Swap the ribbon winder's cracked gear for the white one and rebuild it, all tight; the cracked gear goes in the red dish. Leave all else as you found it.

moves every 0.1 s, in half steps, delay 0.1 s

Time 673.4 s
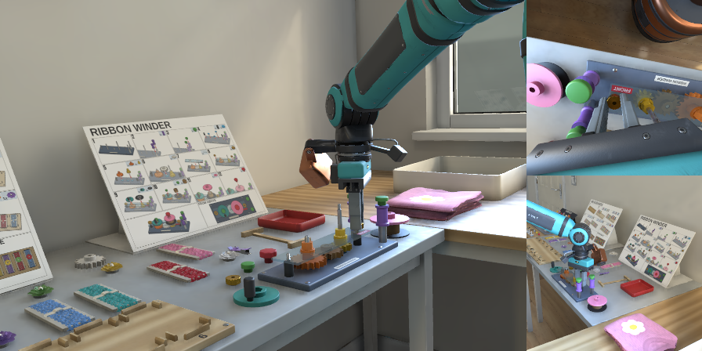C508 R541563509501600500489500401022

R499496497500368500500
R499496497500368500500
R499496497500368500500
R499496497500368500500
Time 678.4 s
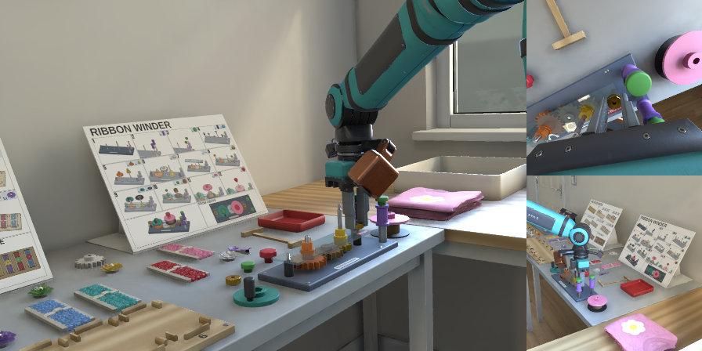C508 R541563509500600500582500558022

R501498498500376500500
R501498498500370500500
R501498498500368500500
R501498498500368500500
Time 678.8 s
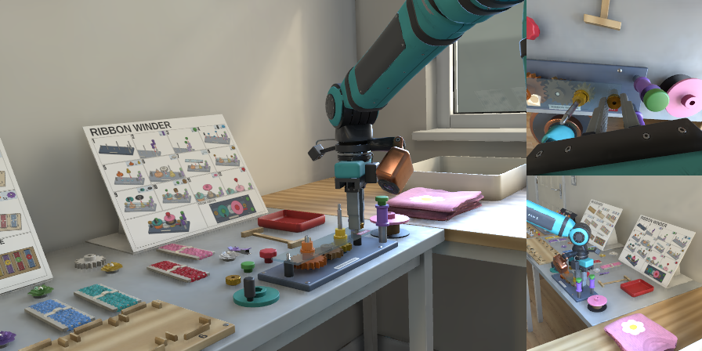C508 R541563509500600500522500597022

R501498498500368500500
R501498498500368500500
R501498498500368500500
R501496498500368500500
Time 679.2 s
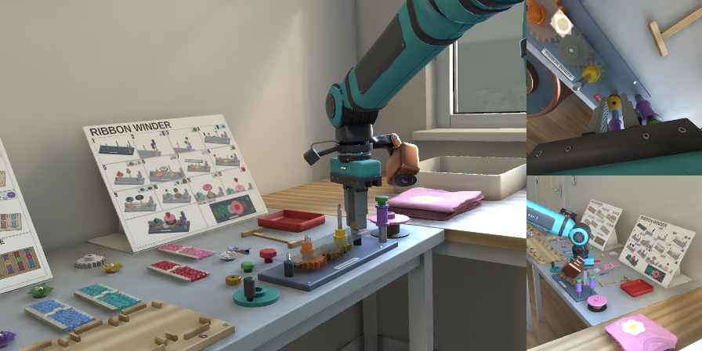C508 R541563509500600500444500583022

R501496498500368500500
R501498498500368500500
R500498500500370500500
R500498500500370500500
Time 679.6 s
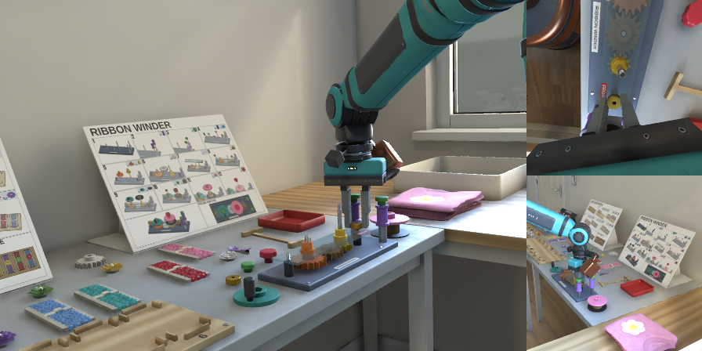C508 R541563509500600500401500516022

R500498500500368500500
R500498500502368501500
R500498500502368501500
R500498500500368500500
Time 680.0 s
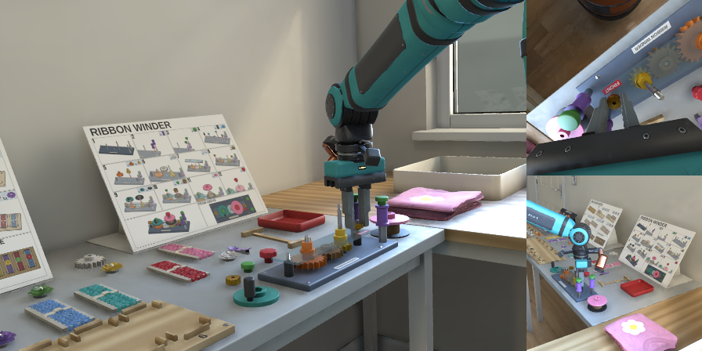C508 R541563509500600500420500440022

R500498500500368500500
R500498500499368502500
R501498498499370502500
R501498498499370502500
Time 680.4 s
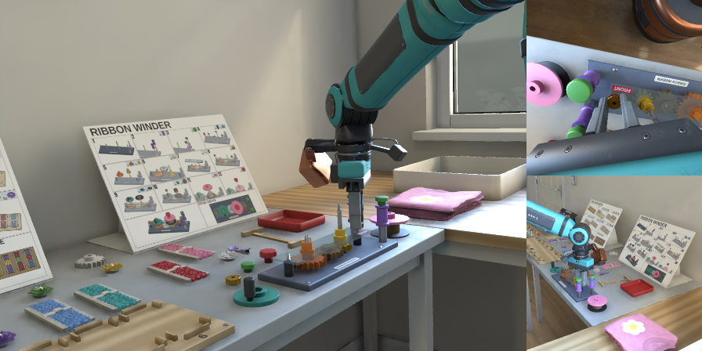C508 R541563509500600500489500401022

R499498497500368500500
R499498497500368500500
R499496497500368500500
R501496498500370500500
